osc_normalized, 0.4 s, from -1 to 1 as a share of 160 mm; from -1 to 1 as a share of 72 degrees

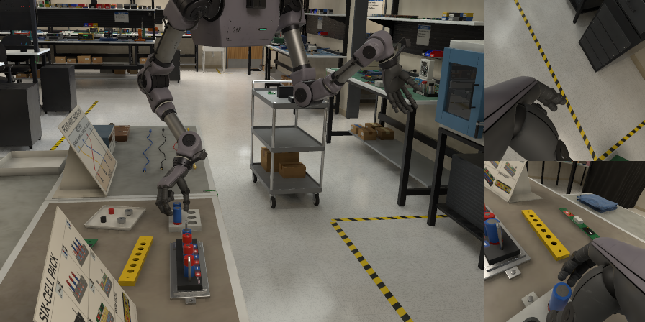R 156 -375 63, 37 -4 -93, -11 -99 0, 42, tips 15 18 124, 23 75 125, 5 76 125, -11 40 66, -27 38 59. L 526 349 388, 81 -4 -58, 45 -61 66, 96, tips 15 12 123, 26 -105 124, 5 -106 125, -16 -106 122, -40 -102 103. Base. Camera 1371 -1272 672, -69 67 -29, 69 72 2

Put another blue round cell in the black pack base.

[0.000, 0.000, 0.000, 0.000, 0.000, 0.000, 0.67, 0.000, 0.081, 0.000, -0.009, -0.067, 0.000, 0.000, -0.071, 0.000, 0.000, 0.000, 0.000, 0.000, 0.000, 0.000, 0.000, 0.000, 0.000, 0.000, 0.000, 0.000, -1.00, 0.000, 0.000, 0.000, 0.000, 0.000, 0.000, 0.000, 0.000, 0.000, 0.000, 0.000, 0.000, 0.000, 0.000, 0.000, 0.000, 0.000, 0.000]
